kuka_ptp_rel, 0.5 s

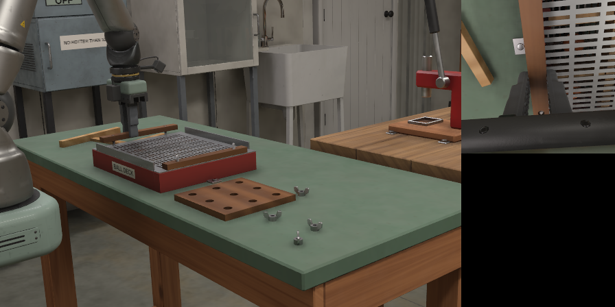R joints -11 22 19 118 -11 42 37, 431 198 69, 0 0 -100, 0 -100 0, 19. Torso joints 505. Base. Camera -276 -1129 369, 58 78 -24, 79 -61 -5

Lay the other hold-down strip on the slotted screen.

PTP_REL {A1 -0.46, A2 1.28, A3 -0.52, A4 0.51, A5 -0.69, A6 -1.75, A7 0.58}
GRIP(0.0)
